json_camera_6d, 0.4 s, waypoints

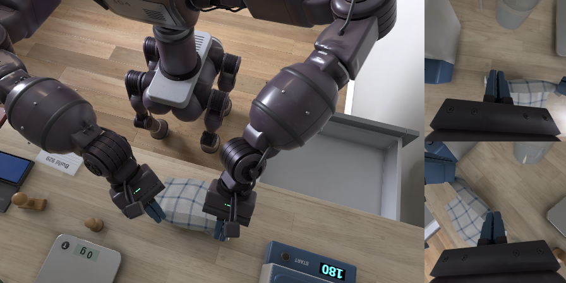R -121 157 618, 46 76 45, -76 60 -25, 2. L 20 188 598, -21 88 42, -95 -29 14, 2. Camera 1625, -2 -42 -91
{"right": {"position": [-0.121, 0.157, 0.618], "rotation": [0.461, 0.229, -0.857, -0.758, 0.604, -0.247], "gripper": 0.002}, "left": {"position": [0.020, 0.188, 0.598], "rotation": [-0.249, 0.367, -0.897, -0.946, -0.289, 0.144], "gripper": 0.002}}

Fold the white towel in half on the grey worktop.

{"right": {"position": [-0.106, 0.115, 0.670], "rotation": [0.466, 0.224, -0.856, -0.753, 0.609, -0.250], "gripper": 0.000}, "left": {"position": [0.037, 0.151, 0.652], "rotation": [-0.239, 0.368, -0.899, -0.951, -0.277, 0.139], "gripper": 0.000}}
